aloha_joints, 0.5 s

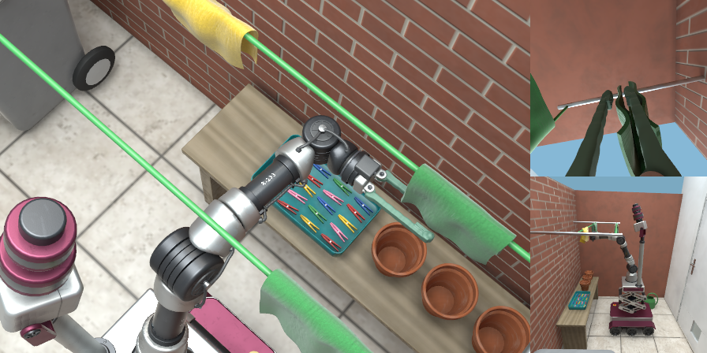R joints -15 17 -21 76 -87 85 94, 531 -259 1339, 0 -100 5, 100 0 1, 22. Torso joints 18. Camera 24 -278 2602, 28 23 -93, 67 -75 2
[-0.262, 0.299, -0.359, 1.322, -1.519, 1.486, 1.637, 0.23, 0.018]

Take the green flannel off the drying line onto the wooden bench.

[-0.233, 0.319, -0.364, 1.150, -1.497, 1.460, 1.484, 0.23, 0.018]
